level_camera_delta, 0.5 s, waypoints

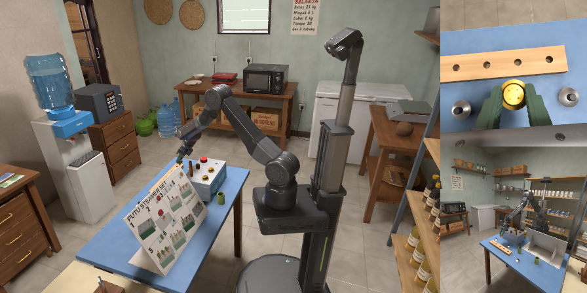R -282 863 1476, -47 86 19, 36 0 93, 27. Base. Camera 998, -2 47 88, 100 4 0

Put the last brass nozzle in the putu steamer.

R668435446499496499473
